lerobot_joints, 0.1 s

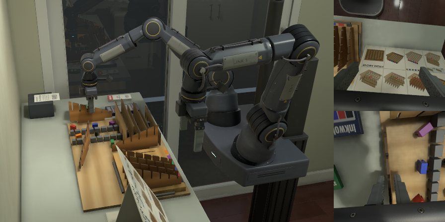R joints 20 51 1 62 -22 62 -10, 581 -407 77, 0 0 -100, 0 100 0, 17. L joints 3 3 0 91 -20 85 -2, 388 331 346, 0 0 -100, 0 100 0, 110. Torso joints 589. Base. Camera 780 1313 987, -27 -84 -47, -96 29 4
{"right_j1.pos": 20.2, "right_j2.pos": 51.3, "right_j3.pos": 1.1, "right_j4.pos": 61.6, "right_j5.pos": -22.4, "right_j6.pos": 61.9, "right_j7.pos": -9.6, "right_grip.pos": 15, "left_j1.pos": 3.4, "left_j2.pos": 2.6, "left_j3.pos": -0.4, "left_j4.pos": 91.2, "left_j5.pos": -20.0, "left_j6.pos": 85.1, "left_j7.pos": -2.4, "left_grip.pos": 100, "t1.pos": 588.6, "forward.pos": 0.0, "left.pos": 0.0, "turn_left.pos": 0.0}

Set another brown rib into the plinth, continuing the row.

{"right_j1.pos": 20.2, "right_j2.pos": 51.5, "right_j3.pos": 1.1, "right_j4.pos": 61.1, "right_j5.pos": -22.3, "right_j6.pos": 62.2, "right_j7.pos": -9.7, "right_grip.pos": 0, "left_j1.pos": 3.4, "left_j2.pos": 2.6, "left_j3.pos": -0.4, "left_j4.pos": 91.2, "left_j5.pos": -20.0, "left_j6.pos": 85.1, "left_j7.pos": -2.4, "left_grip.pos": 100, "t1.pos": 588.5, "forward.pos": 0.0, "left.pos": -0.1, "turn_left.pos": 0.0}
